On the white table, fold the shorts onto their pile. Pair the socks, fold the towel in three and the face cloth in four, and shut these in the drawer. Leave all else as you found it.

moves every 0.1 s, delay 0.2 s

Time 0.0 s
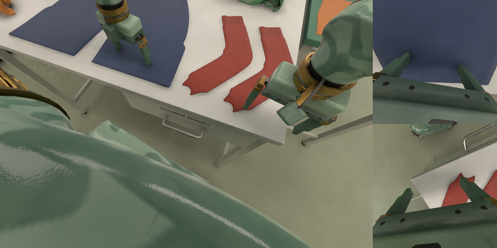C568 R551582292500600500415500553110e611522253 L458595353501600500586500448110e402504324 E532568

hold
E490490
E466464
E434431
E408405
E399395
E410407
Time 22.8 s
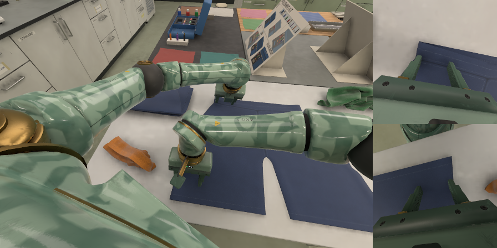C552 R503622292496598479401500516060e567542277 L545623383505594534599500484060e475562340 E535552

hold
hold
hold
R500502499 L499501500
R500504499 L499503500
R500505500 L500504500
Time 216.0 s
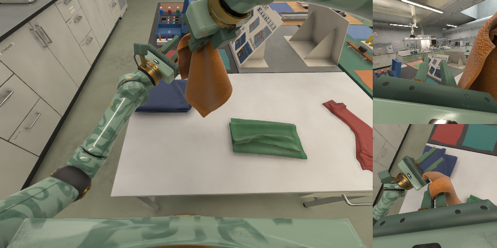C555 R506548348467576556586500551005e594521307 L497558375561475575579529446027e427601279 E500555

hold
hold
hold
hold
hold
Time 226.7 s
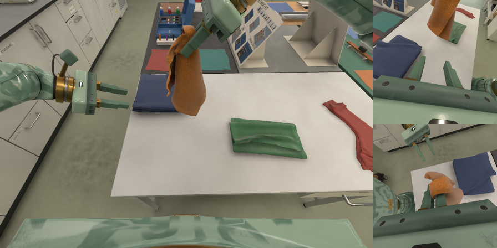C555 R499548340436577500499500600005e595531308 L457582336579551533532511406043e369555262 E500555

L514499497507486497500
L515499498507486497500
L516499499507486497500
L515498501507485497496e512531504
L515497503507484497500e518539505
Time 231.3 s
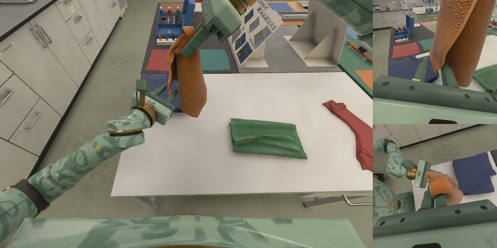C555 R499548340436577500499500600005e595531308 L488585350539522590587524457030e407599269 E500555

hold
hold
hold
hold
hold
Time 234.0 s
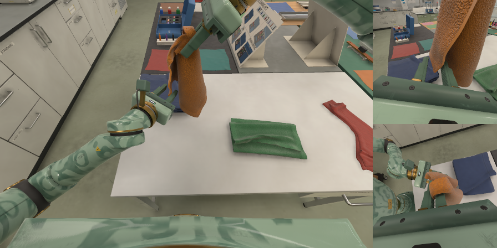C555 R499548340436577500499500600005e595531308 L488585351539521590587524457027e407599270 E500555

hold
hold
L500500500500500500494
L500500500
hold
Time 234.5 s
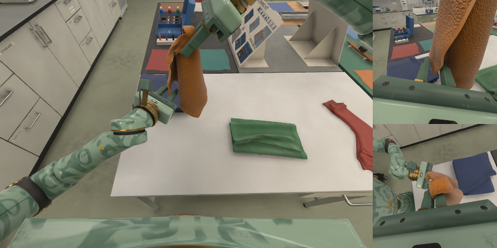C555 R499548340436577500499500600005e595531308 L489586352539521590587525457024e407599271 E500555

hold
L500499499500500500494
hold
hold
hold
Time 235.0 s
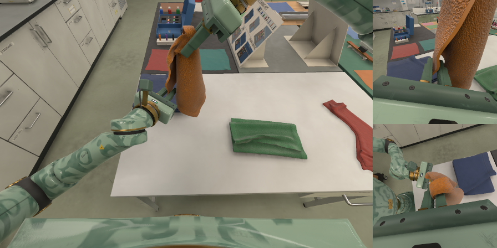C555 R499548340436577500499500600005e595531308 L489586352539521590587525457012e407599271 E500555

L500500500500500500496
hold
hold
hold
L500499499500500500495
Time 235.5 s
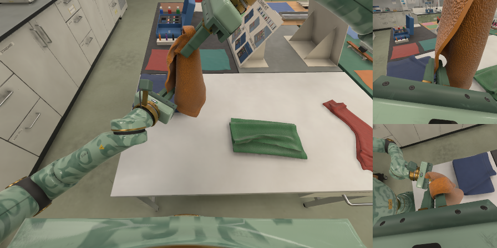C555 R499548340436577500499500600005e595531308 L489586352539521590587525457006e407599271 E500555

hold
hold
hold
hold
hold
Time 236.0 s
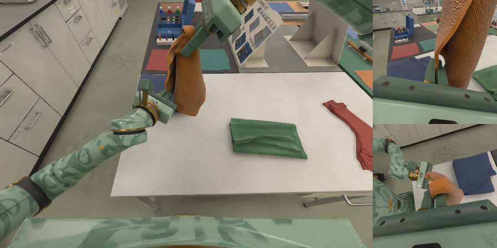C555 R499548340436577500499500600005e595531308 L489586352539521590587525457003e407599271 E500555

hold
hold
R504502500 L497497499496504504500
R507505501500499501500 L495493498493508507500
R508506502 L494492498492509508500
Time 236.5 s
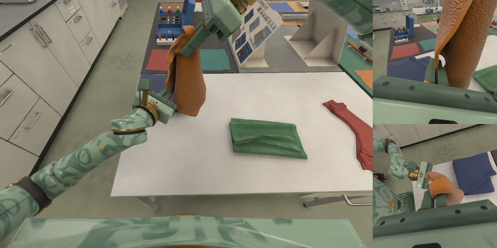C555 R500548340436577500499500600005e595531308 L489586352539522589586525456003e407599271 E500555

R508506502500500501500 L494492498492509508500
R508505501 L493492497492510509500
R508505500500500501500 L493492497492510509500
R508506501 L494492497491510508500
R508506502 L494492497491510508500
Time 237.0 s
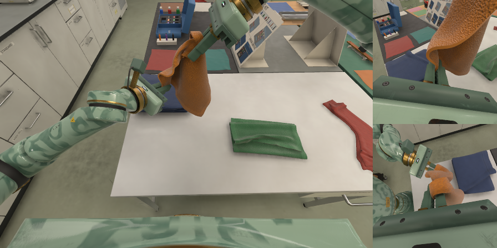C555 R504552341434575500499500600005e600534306 L485581351549543576571530437003e396583282 E500555

R508505502500499501500 L494492497491510508500
R508505501 L494492497491510508500
R508506501500500501500 L494492497492510508500
R508506501 L494492497492509508500
R508505501500500501500 L493492497491509509500
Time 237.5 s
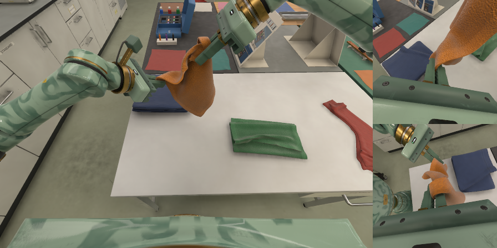C555 R509555342433574499499500600005e603537304 L482577349554562558554528420003e391568288 E500555

R508505501 L493492497491510509500
R508506501500500501500 L494492497492510508500
R508506501500500501500 L494492497492510508500
R508505501 L494492497491510508500
R508506501500499501500 L494492497491510508500
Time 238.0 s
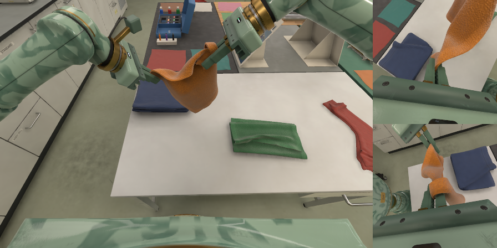C555 R513559343432573500499500600005e606539302 L478573348551577537534522409003e391557294 E500555

R509506501 L494492497492510508500
R509506502500500501500 L493492497492509509500
R508506501500500501500 L493492497491509509500
R508506501500500501500 L493491497491510508500
R508506501500500501500 L494491497492510508500
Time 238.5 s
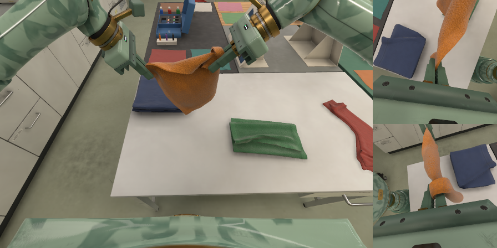C555 R517562344430572499499500600005e609541300 L475569347544588518516512402003e394549299 E500555

R507505501 L494492497493509508500
R505503501 L496495498495506505500
L498498499498502502500
R500500499
hold
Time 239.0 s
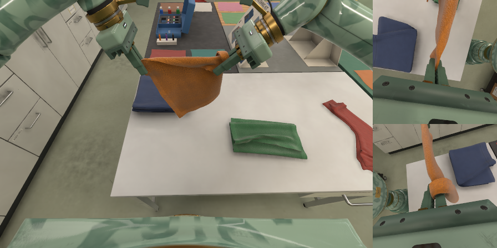C555 R521564345430571499499500600005e611543298 L472565346534594500501500400003e400539304 E500555

hold
hold
hold
hold
hold
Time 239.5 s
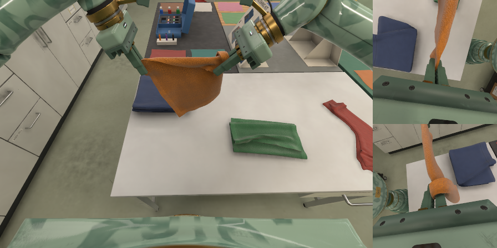C555 R521564345430571499499500600005e611543298 L472566346534594501501500400003e400539304 E500555

hold
hold
hold
hold
hold
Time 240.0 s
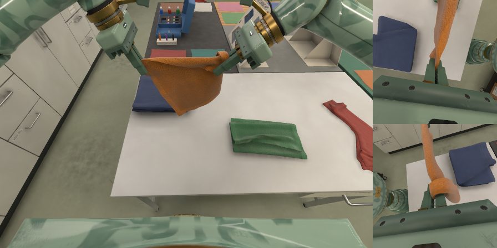C555 R521564345430571499499500600005e611543298 L472566346534594501501500400003e400539304 E500555

hold
hold
hold
hold
hold
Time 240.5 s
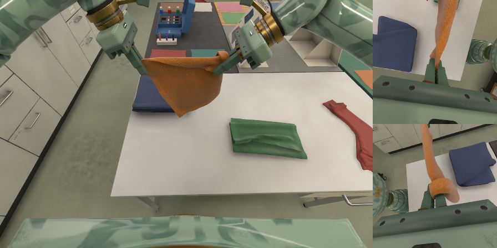C555 R521564345430571499499500600005e611543298 L472566346534594501501500400003e400539304 E500555

hold
hold
hold
hold
hold
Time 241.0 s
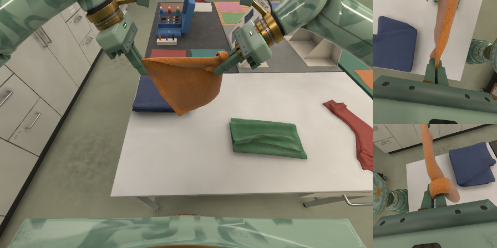C555 R521564345430571499499500600005e611543298 L472566346534594501501500400003e400539304 E500555

hold
hold
hold
hold
hold
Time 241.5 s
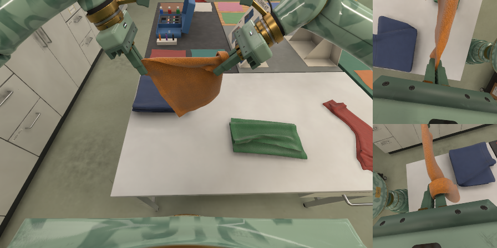C555 R521564345430571499499500600005e611543298 L472566346534594501501500400003e400539304 E500555

hold
hold
R500502499500500504500 L503489501500500503500
R499505499500500507500 L507478502500500505500
R499506500500500508500 L509475502500500506500
R499506500500500508500 L508478502500500506500
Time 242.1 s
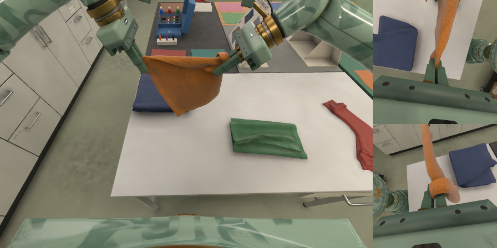C555 R521565345427568499499500600005e612544297 L473562346532595501501500400003e401538304 E500555

R498508499500500508500 L507480502500500506500
R497509499500500507500 L507482502500500506500
R496511499500500504500 L509484502500500507500
R494513499 L510486501500500507500
R491515499 L509487501500500507500
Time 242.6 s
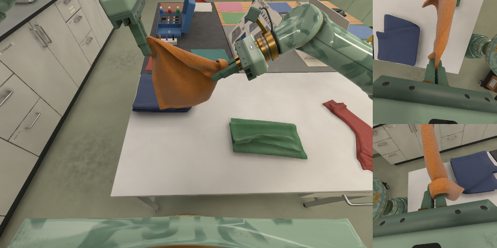C555 R519570345418558499499501600005e613552294 L477552348520598500501500400003e410525308 E500555

R490515499 L508488500500500506500
R491512499 L507491500501500506500
R494509499500500500510 L505494500501501506500
R497505499 L502497500500500504500
R499502500
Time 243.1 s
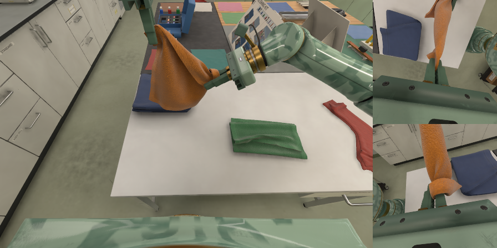C555 R515577345418558499499500600005e611556295 L482546348508600501501501400003e420515309 E500555

hold
hold
hold
hold
hold
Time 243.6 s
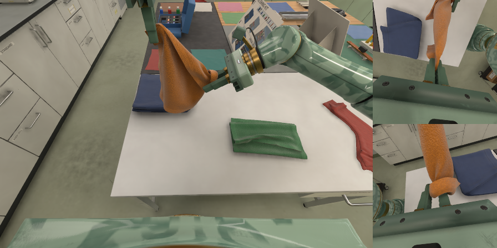C555 R514578345418558499499500600015e611557295 L482546348505600501502501400003e422513309 E500555

R500499499
hold
hold
hold
hold
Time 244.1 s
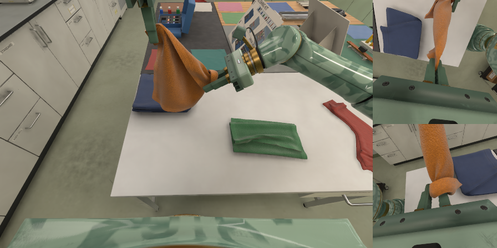C555 R514578345418558499499500600015e611557295 L482546348505600501502500400003e422513309 E500555

hold
hold
hold
hold
hold
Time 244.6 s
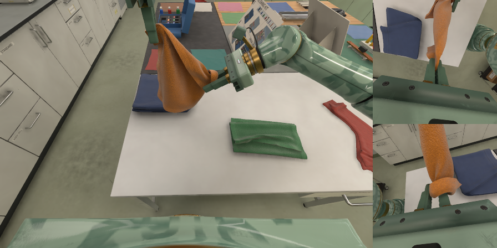C555 R514578345418558499499500600015e611557295 L482546348505600501502500400003e422513309 E500555

hold
hold
hold
hold
hold
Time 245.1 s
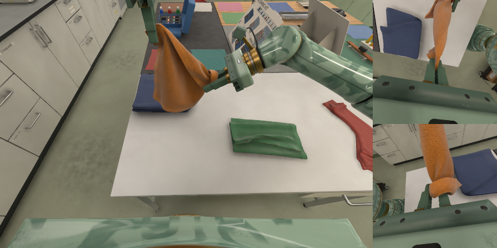C555 R514578345418558499499500600015e611557295 L482546348505600501502500400003e422513309 E500555

hold
hold
hold
hold
hold
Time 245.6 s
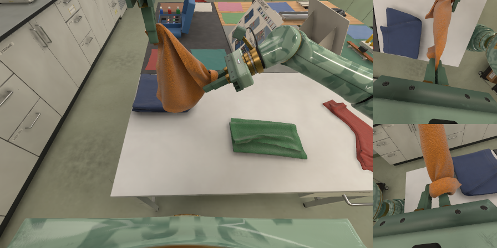C555 R514578345418558499499500600015e611557295 L482546348505600501502500400003e422513309 E500555

hold
hold
hold
hold
hold
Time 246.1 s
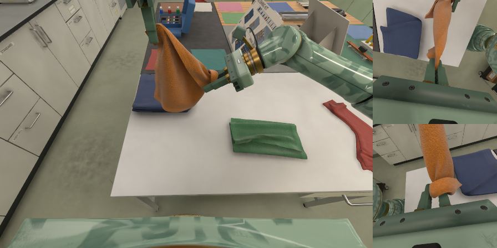C555 R514578345418558499499500600015e611557295 L482546348505600501502500400003e422513309 E500555

hold
hold
hold
hold
hold
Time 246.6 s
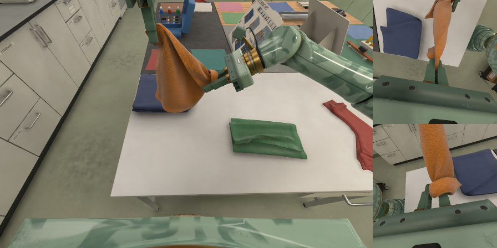C555 R514578345418558499499500600015e611557295 L482546348505600501502500400003e422513309 E500555

hold
hold
hold
hold
hold
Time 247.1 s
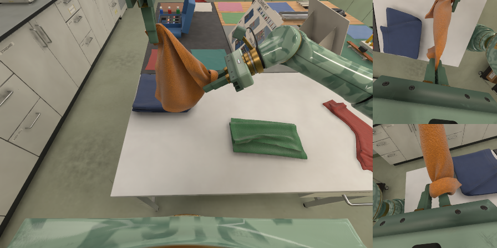C555 R514578345418558499499500600015e611557295 L482546348505600501502500400003e422513309 E500555

hold
hold
hold
hold
hold
hold
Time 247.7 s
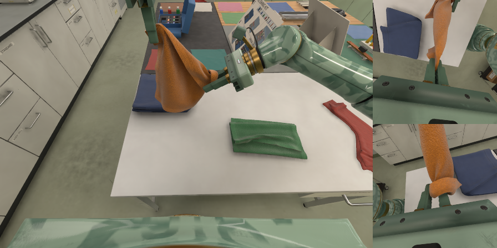C555 R514578345418558499499500600015e611557295 L482546348505600501502500400003e422513309 E500555

hold
R500500499500500500514
hold
R501500500
hold
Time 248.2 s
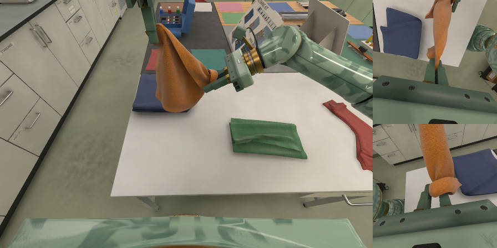C555 R514578345418558499499500600029e611557295 L482546348505600501502500400003e422513309 E500555

R500500499500500500515
R500500499
R501500499
R503500499501500502500
R505500499501500503500
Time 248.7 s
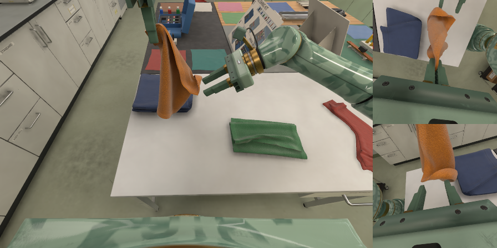C555 R515579345418558499499501600044e611557295 L482546348505600501502500400003e422513309 E500555

R508501499500500503500
R511501499500500503500
R514501499500500503500
R517501498500500503500
R520502498500500503500
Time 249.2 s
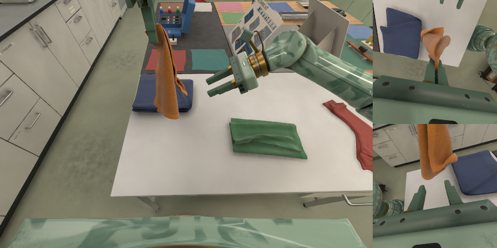C555 R519579345415553500499500600044e614559291 L482546348505600501502500400003e422513309 E500555

R522502498500500503500
R524502498500499503500
R523502498499499503500
R514501499500500502500
hold
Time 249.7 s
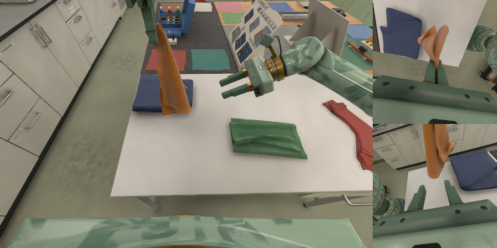C555 R531580344412548499499500600044e620560284 L482546348505600501502500400003e422513309 E500555

R500499499
hold
hold
hold
hold
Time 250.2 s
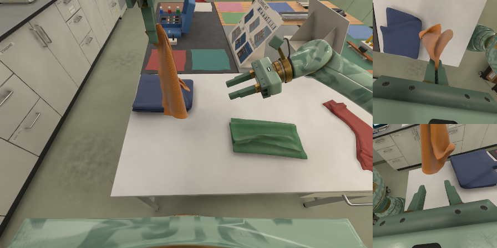C555 R533580344412547499499500600044e621560283 L482546348505600501502500400003e422513309 E500555

hold
hold
hold
hold
hold
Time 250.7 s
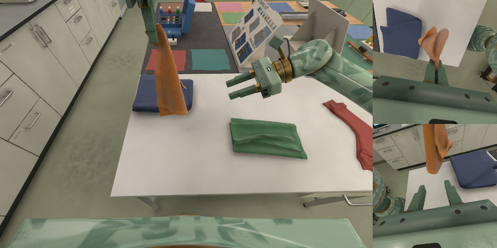C555 R533580344412547499499500600044e621560283 L482546348505600501502500400003e422513309 E500555

hold
hold
hold
hold
hold
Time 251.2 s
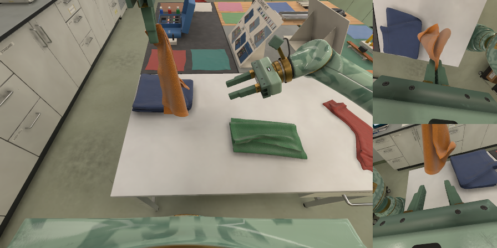C555 R533580344412547499499500600044e621560283 L482546348505600501502500400003e422513309 E500555

hold
hold
hold
hold
hold
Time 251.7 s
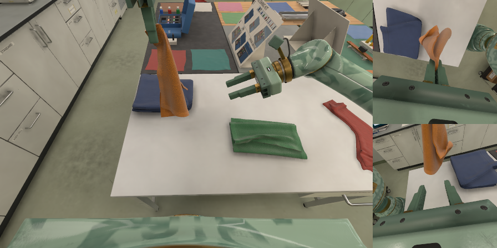C555 R533580344412547499499500600044e621560283 L482546348505600501502500400003e422513309 E500555

hold
hold
hold
hold
hold
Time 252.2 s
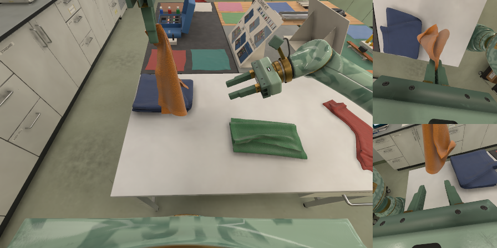C555 R533580344412547499499500600044e621560283 L482546348505600501502500400003e422513309 E500555

hold
hold
hold
hold
hold
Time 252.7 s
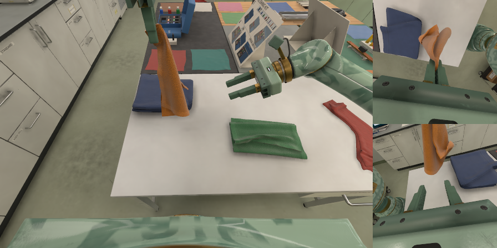C555 R533580344412547499499500600044e621560283 L482546348505600501502500400003e422513309 E500555

hold
hold
hold
hold
hold
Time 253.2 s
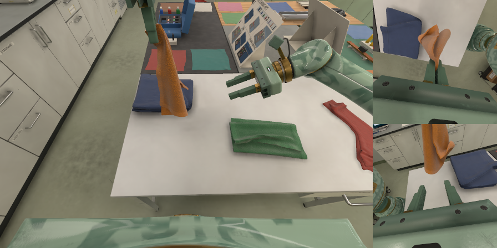C555 R533580344412547499499500600044e621560283 L482546348505600501502500400003e422513309 E500555

hold
hold
hold
hold
hold
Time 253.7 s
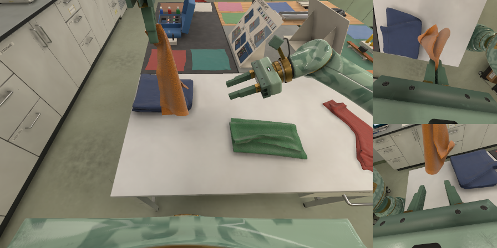C555 R533580344412547499499500600044e621560283 L482546348505600501502500400003e422513309 E500555

hold
hold
hold
hold
hold
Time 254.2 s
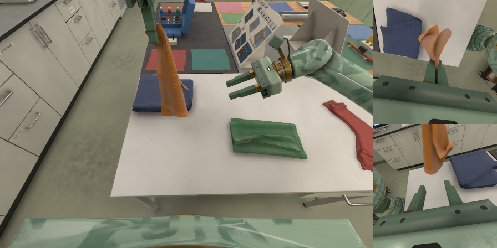C555 R533580344412547499499500600044e621560283 L482546348505600501502500400003e422513309 E500555

hold
hold
hold
hold
hold
